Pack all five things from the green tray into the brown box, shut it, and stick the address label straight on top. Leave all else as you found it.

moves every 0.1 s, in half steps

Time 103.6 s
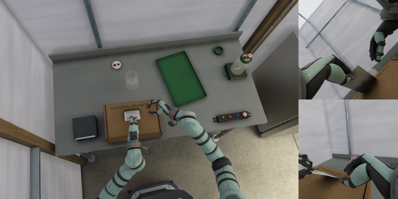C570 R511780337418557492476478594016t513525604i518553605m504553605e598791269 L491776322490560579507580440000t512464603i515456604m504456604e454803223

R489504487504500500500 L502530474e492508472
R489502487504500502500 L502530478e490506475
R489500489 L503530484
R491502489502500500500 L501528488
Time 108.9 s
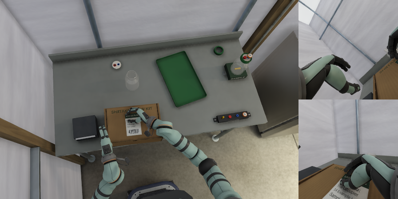C570 R484790330418557495476473593019t512522605i518553605m503554605e582793268 L457774306473561575519579442049t513492604i518430606m503430605e440803205

R498514498t499499500
Rt499502500i500499500m500499500
R498502498t499507499i500496499m500497499
R499492492t500511497i499493498m500495499e508496505
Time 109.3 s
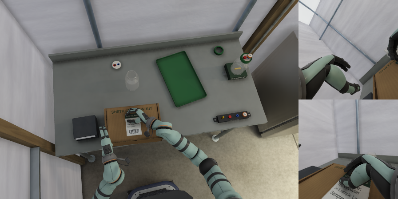C570 R484790330418557495476473593017t514524604i518552605m504554605e582793268 L458774306473561575519579442049t513492604i518430606m503430605e440803205

R502488472t500511497
R507488451t499497501i500504501m500501500
R508496441t499493502e518518475
R508504443e525514480
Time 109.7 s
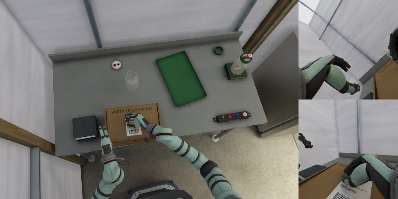C570 R484789321418557495476473593011t513528604i517552605m504552605e585796264 L457774307473561575519579442049t513492604i518430606m503430605e440803205

R505512464
R503516484
R502510494
R502506498
